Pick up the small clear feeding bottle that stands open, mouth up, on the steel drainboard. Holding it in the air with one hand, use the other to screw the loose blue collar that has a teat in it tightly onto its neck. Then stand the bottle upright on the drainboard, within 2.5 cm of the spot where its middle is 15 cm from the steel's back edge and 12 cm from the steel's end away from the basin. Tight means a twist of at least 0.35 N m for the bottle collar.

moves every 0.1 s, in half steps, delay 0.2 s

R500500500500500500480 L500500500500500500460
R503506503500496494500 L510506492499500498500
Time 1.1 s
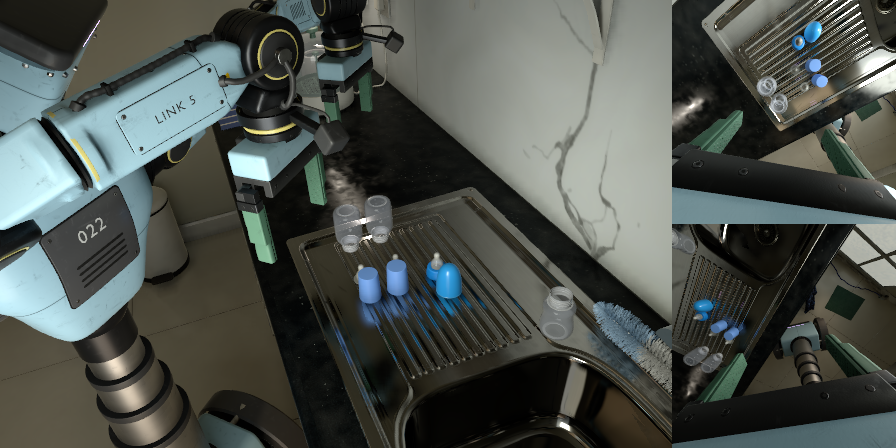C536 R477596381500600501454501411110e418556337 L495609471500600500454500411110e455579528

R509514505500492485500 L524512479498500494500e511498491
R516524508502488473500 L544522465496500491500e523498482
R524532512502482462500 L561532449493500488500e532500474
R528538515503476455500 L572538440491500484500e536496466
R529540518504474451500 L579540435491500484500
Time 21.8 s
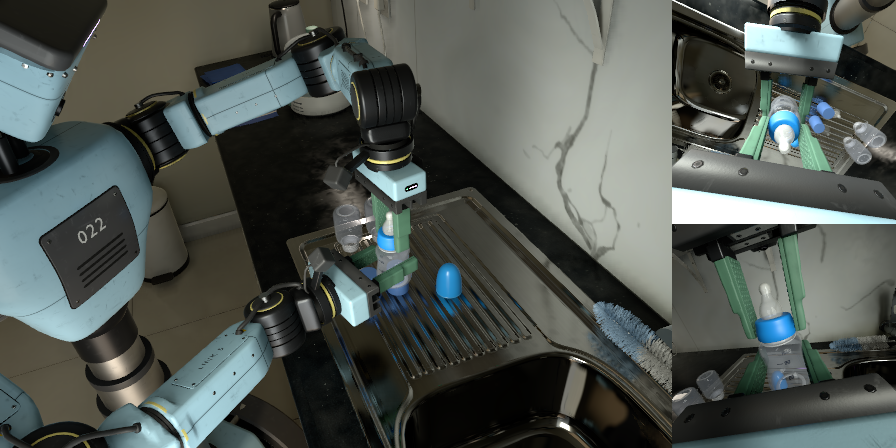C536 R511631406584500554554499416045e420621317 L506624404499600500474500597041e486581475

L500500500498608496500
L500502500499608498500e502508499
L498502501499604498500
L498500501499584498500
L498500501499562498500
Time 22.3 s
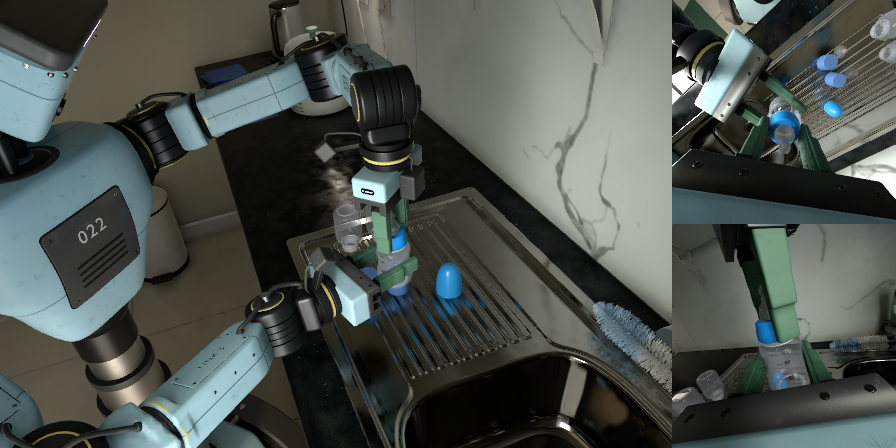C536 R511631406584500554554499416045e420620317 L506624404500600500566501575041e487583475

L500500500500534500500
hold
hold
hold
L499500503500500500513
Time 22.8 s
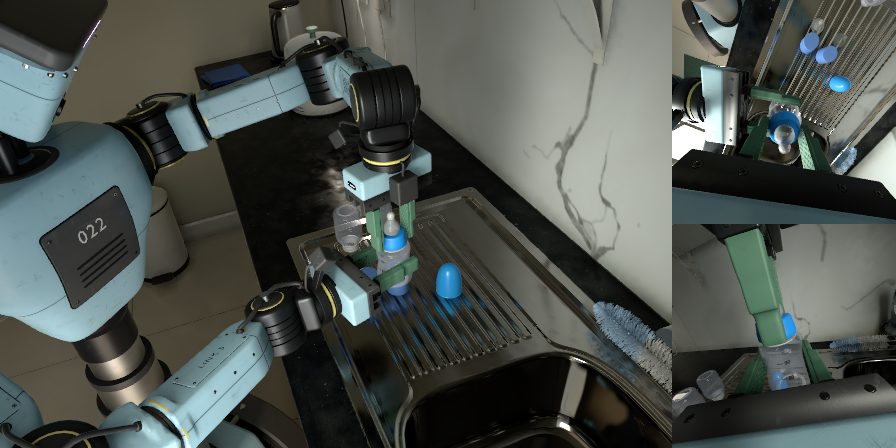C536 R511631406584500554554499416045e420620317 L506624404500600500585500552041e487584475

hold
L500500500
hold
L500500500500482500500
L500500500500452500500e497490503
L500500500500424500500
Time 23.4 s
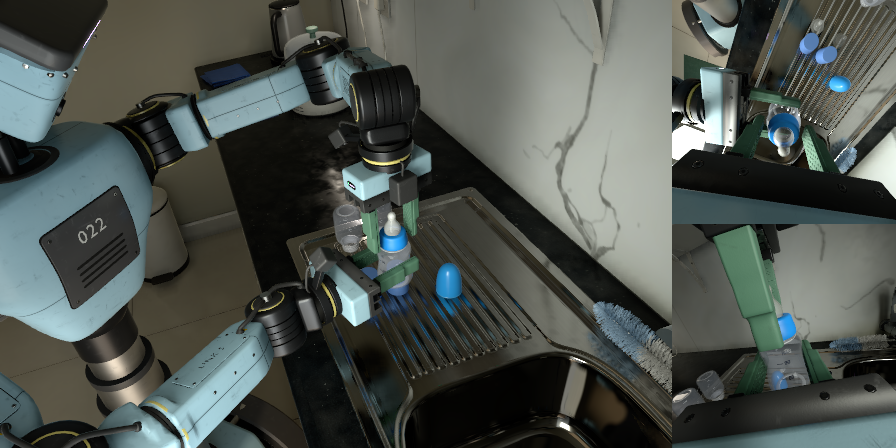C536 R512631405584500554554500416045e420620317 L506624404500600500583500556054e487584475

L500500500500406500500
L500502500500398500500
L500500500500394500500e497488503
L500500500500392500500
L500500500499392503500
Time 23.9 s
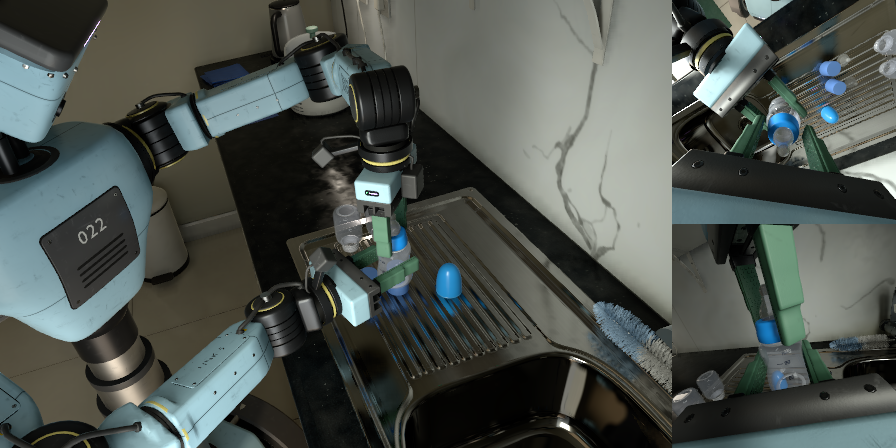C536 R512631406584500554554500416045e420620317 L506624404500600500522500598054e487582475

L501502502499394503500e498492501
L501500502501392502500
L500500500500394500500
L499500498500394500500e496486502
L500500500501394502500
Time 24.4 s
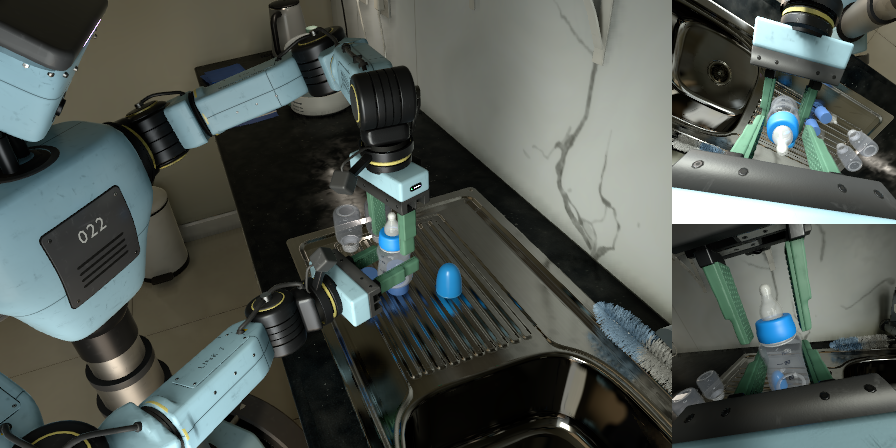C536 R512631406584500554554500416045e420620317 L506624405500600500429500570054e486580476

L498500501501394502500
L500502500500404500500e496490502
L500500500500426500500
L500500500500452500493
L500500500500480500500
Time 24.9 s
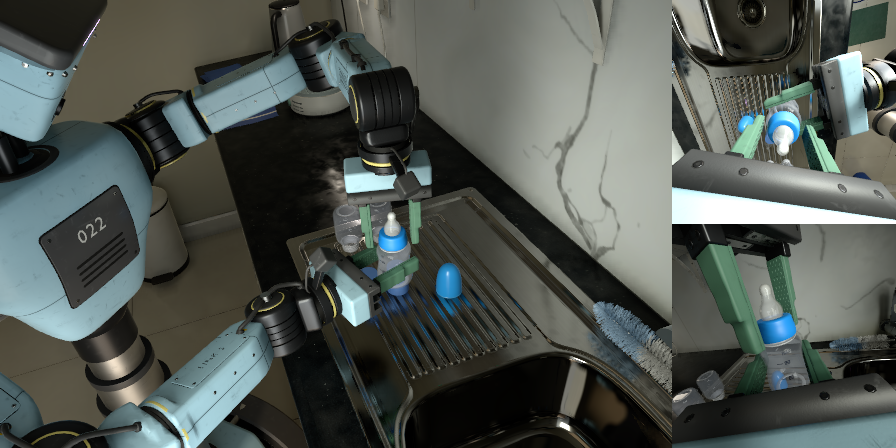C536 R512631406584500554554500416045e420620317 L506625405500600500401500485054e485577476

L500500500500496500493
L500500500500500500493
L500500500500500500493
hold
L500500500500500500493
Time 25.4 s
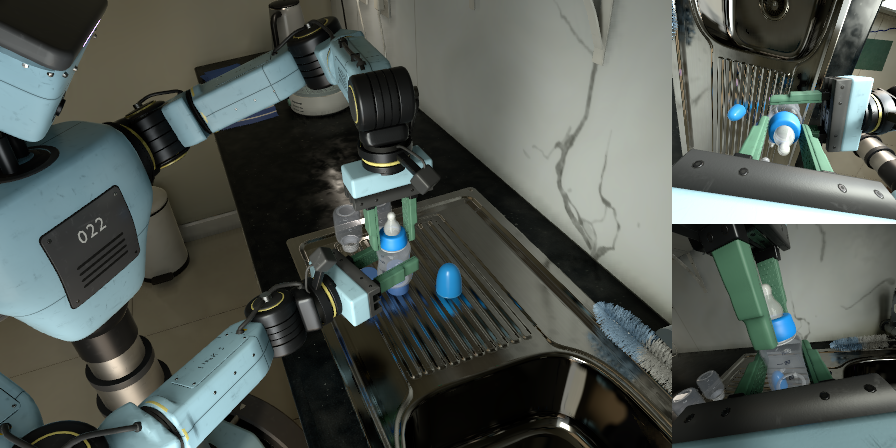C536 R511631406584500554554500416045e420620317 L506625405500600500405500470041e485577476

L500500500500500500504
L500500500500516500500
L500500500500546500500
L500500500500572500500e502504499
L500500500500592500500
L500500500500600500500
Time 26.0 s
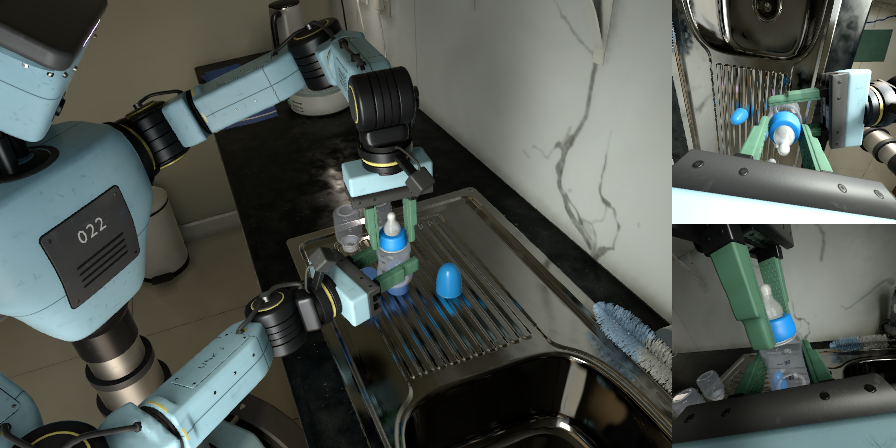C536 R511631405584500554554500416045e420620317 L506625405500600500400500500041e485578476

L498502501500602500500e502508499
L498500501500604500500
L498500501502604499500
L498500501502604499500
L500502500502604499500e502508499
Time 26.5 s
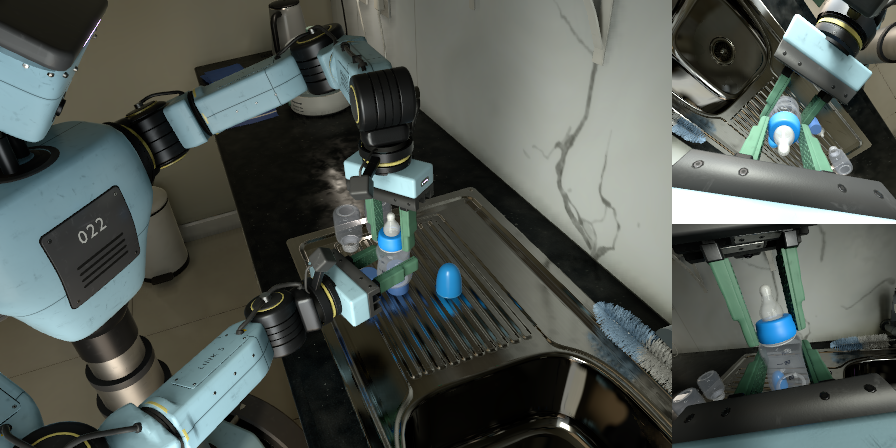C536 R511631406584500554554500416045e420621317 L506625404500600499442501582041e486581476

L498502501502602499500
L498500501502602499500
L498500501502604499500e501504497
L499500503502604499500
L499500503501594497500
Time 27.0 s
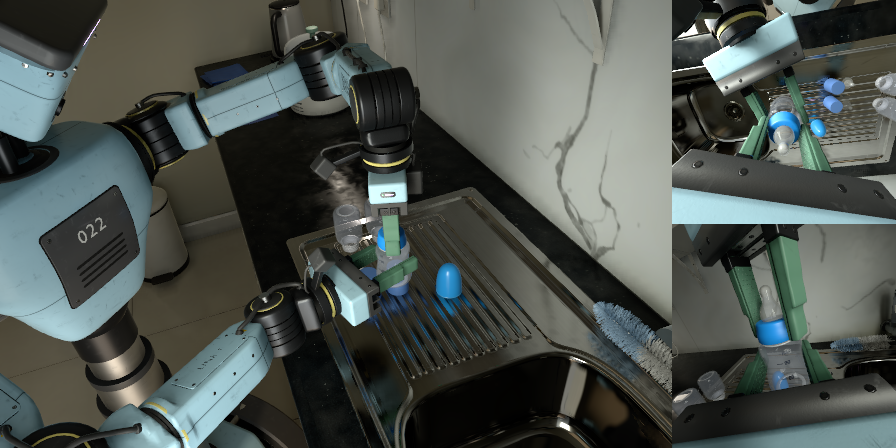C536 R511631406585499553553500415045e420621317 L506625404500600499533501594041e487583476

L500500500499574498500
L499500503502550499500
L499500503502526499500
hold
hold
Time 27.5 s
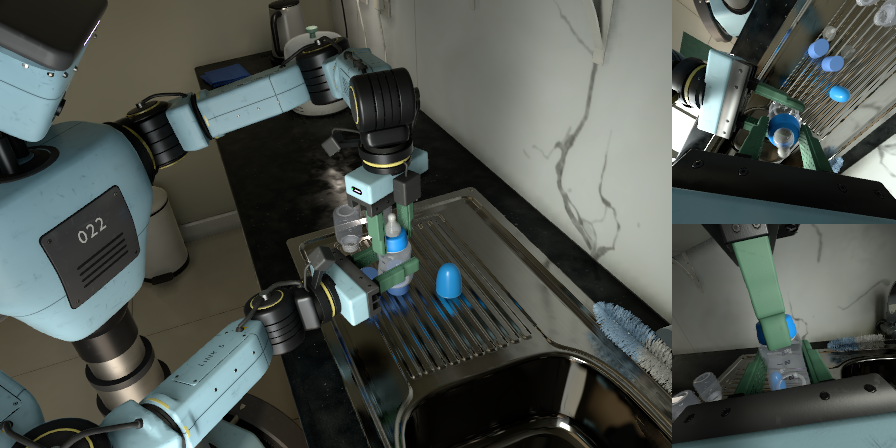C536 R512631405585500552552500415045e420620318 L506625404500600499577501564042e487585475

R498500501500496500540 L500500500500504500500
hold
hold
hold
hold
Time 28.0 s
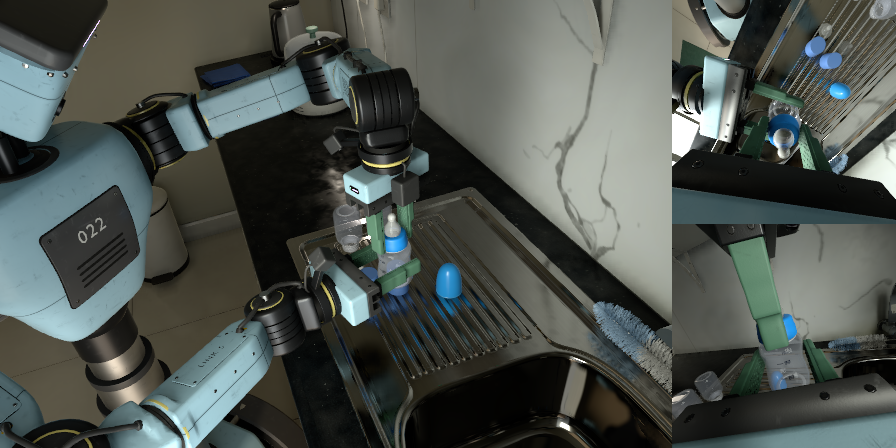C536 R511631405585500553553500415068e420620317 L506625405500600499579500561041e487585475

hold
R497500499 L503500503
R483500490 L515500515500496500500e498492510
R467500479 L526500532500492500500
R450498469 L536502556500486500500
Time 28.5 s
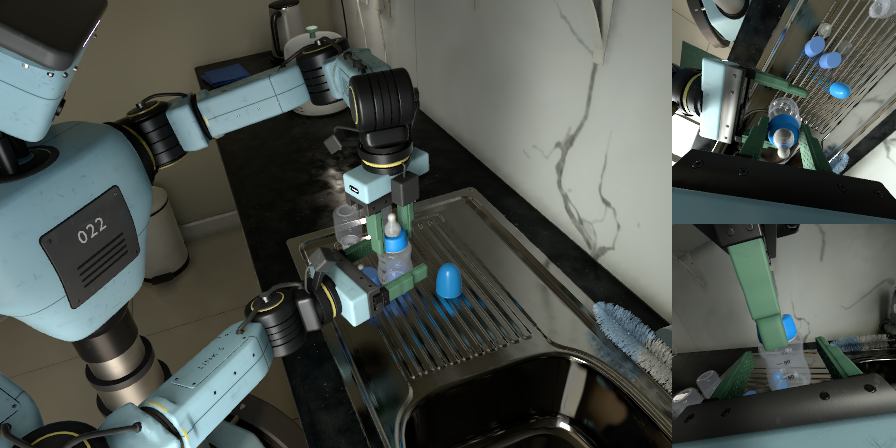C536 R510631405584500554554500416085e419620316 L507625406500600500578500562041e487584476

R442498464e462494449 L545506577500480500500
R450500469e465496458 L544510596500472500500
R465500478e475496471 L539514609500466500500
R483500490 L535516615500462500500
R495498498 L535516615500462500500
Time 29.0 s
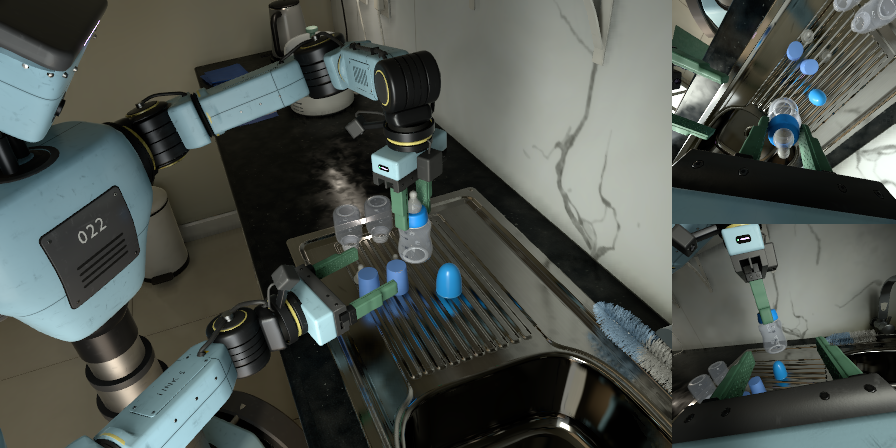C536 R497631396584500554554500416085e411619305 L518627428500600499563501578041e483587493

L536516613500464500500
R500500500 L537516615502464499500e470510558
L537516615502464499500e469508552
L535518611500464500500e473508544
L531530600500468500500
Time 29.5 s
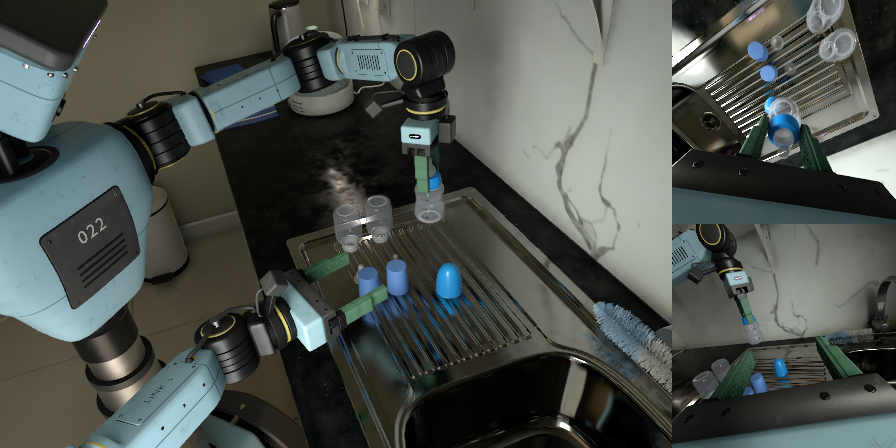C536 R497631396584500554554500416085e410619304 L528632459500600499533500595041e475591511

L527542586502472499500
L521564561502478499500
L513582536500484500500
L506592519500488500500
L502590506500492500500
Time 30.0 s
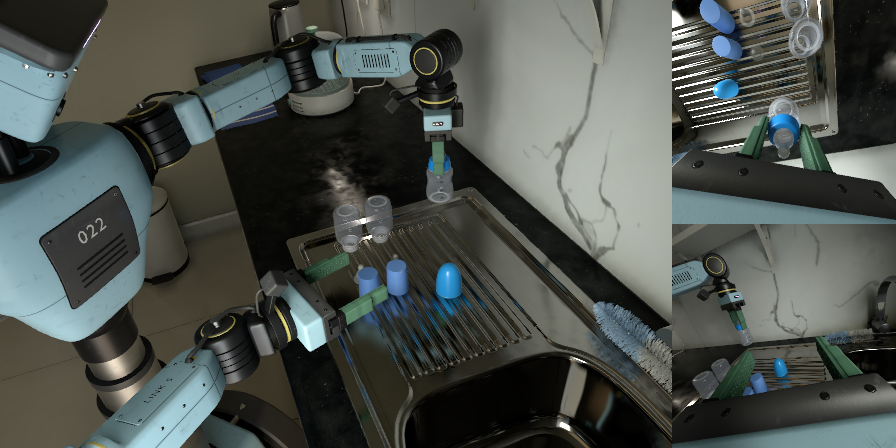C536 R497631396584500554554500416085e410619304 L534646479500600500509500600041e470596518

L500570500500494500500
L499546498
L500522500
hold
hold
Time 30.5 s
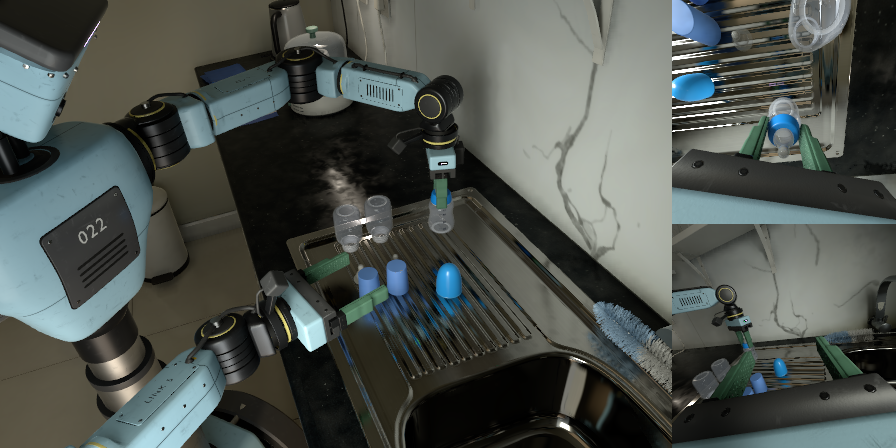C536 R497631396584500554554500416085e410619304 L534662480500600500504500600041e470601518

hold
L497508503501500497500
L492518508
L494520507501498497500
L498516501
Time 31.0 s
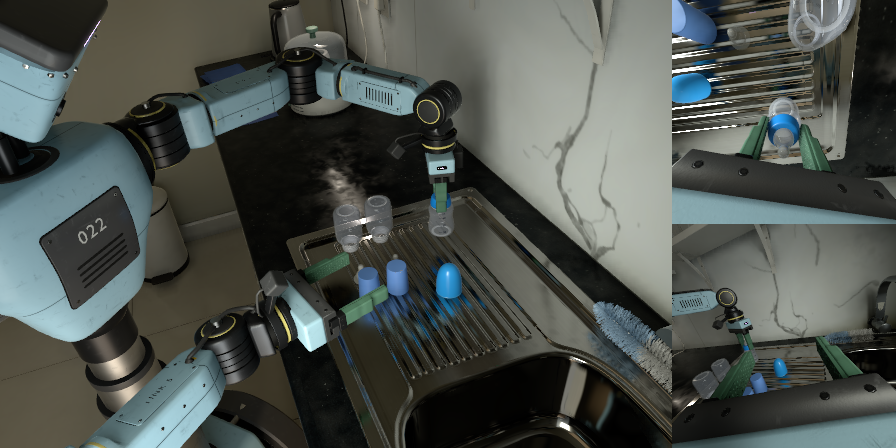C536 R497631396584500554554500416085e410619304 L533664481501600500504500600041e469601519

L500510500
L500506500
hold
hold
L500506500500502500525
hold
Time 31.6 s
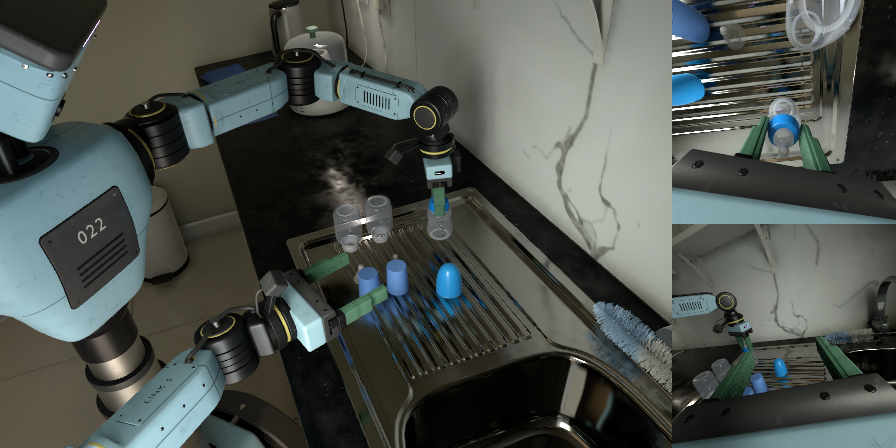C536 R497631396584500554554500416085e410619304 L533666481502600500503499600041e469602519

L500506500500500500500
hold
hold
hold
L500490500
L498472501
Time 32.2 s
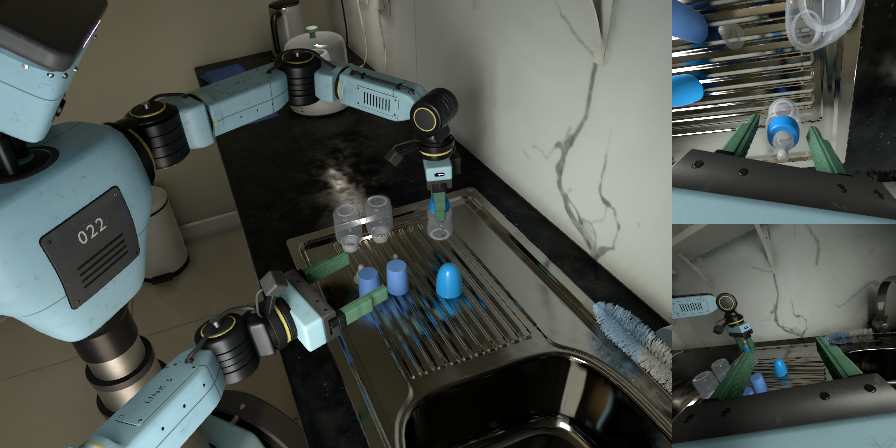C536 R497631396584500554554500416085e410619304 L533667481502600501504499600066e469602519

L496450500
L493430499e493478505
L480424498
L457428496
L441442494500500500534
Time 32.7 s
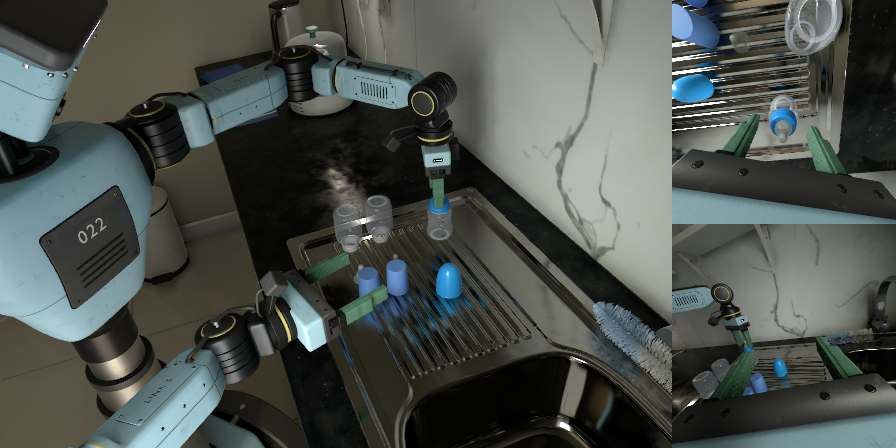C536 R497631396584500554554500416085e410619304 L532654481502600500504499600066e467598521

L434450493
L440462492
L456474494
L474484495
L488494498
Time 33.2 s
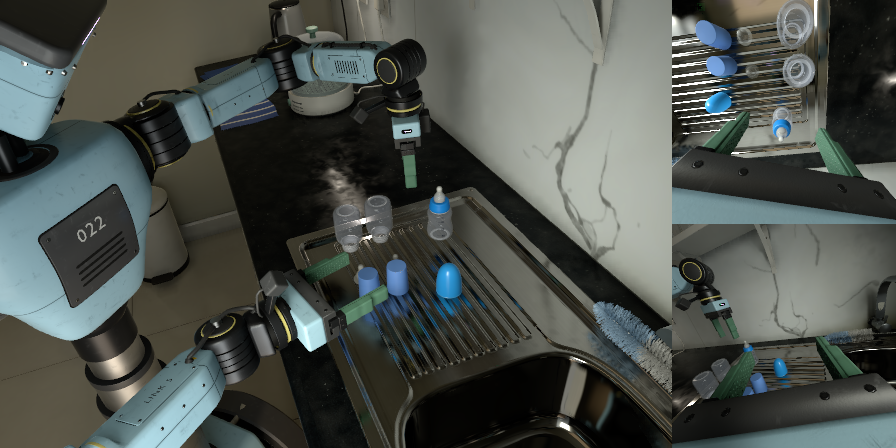C536 R497631396584500554554500416085e410619304 L516640479503600501504499600100e460597528

hold
hold
hold
hold
hold
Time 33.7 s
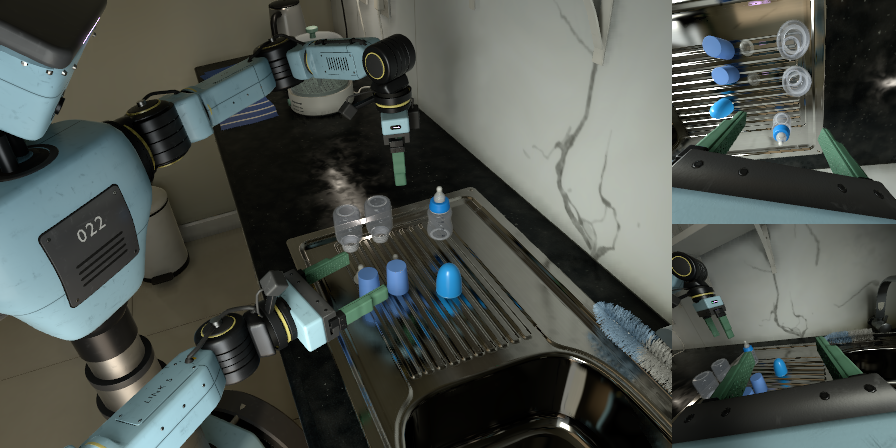C536 R497631396584500554554500416085e410619304 L514639479502600500504500600100e459597529

hold
hold
hold
hold
hold
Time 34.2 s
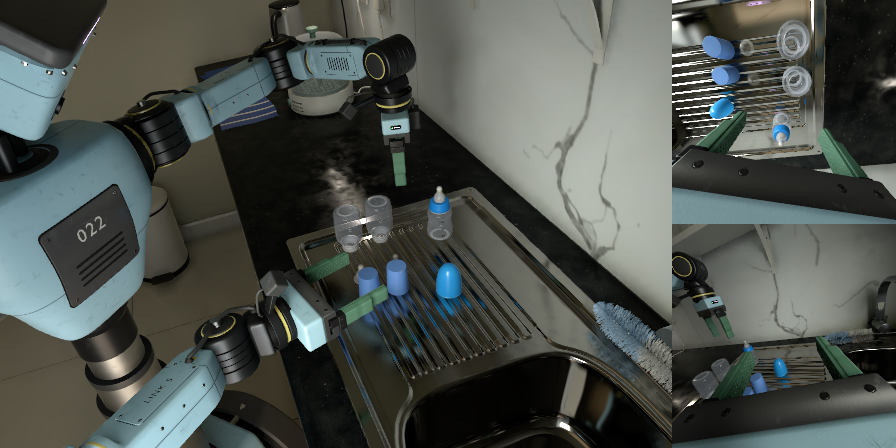C536 R497631396584500554554500416085e410619304 L514639479502600500504500600100e459597529

done
